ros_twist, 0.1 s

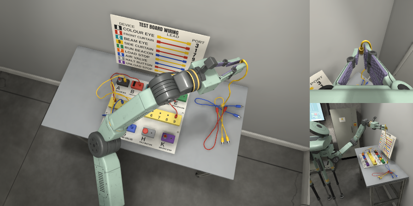R 859 -139 1402, 74 -65 -17, -66 -75 0, 13. Base. Camera 444 -62 2020, 31 15 -94, 42 -91 -1

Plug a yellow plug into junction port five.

twist: {linear: {x: 0.000, y: 0.000, z: 0.000}, angular: {x: 0.00, y: 0.00, z: 0.00}}
gripper: {position: 0.007}
cmd_vel: {linear: {x: 0.000, y: 0.000}, angular: {z: 0.00}}
